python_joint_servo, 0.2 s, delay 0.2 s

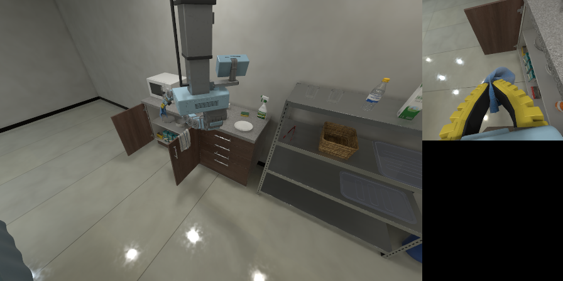R joints -87 21 -17 19 -1 -34 158, -197 720 1062, -47 47 -74, 71 70 0, 1. Torso joints 209. Base. Camera -245 -883 1816, 27 73 -62, 94 -35 0
arm.servo_j([-1.527, 0.362, -0.295, 0.326, -0.010, -0.589, 2.750])
arm.gripper.move(0.001)
torso.move(0.209)
base.move(0.000, 0.000, 0.000)

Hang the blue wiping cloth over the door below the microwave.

base.move(-0.078, 0.103, 0.003)
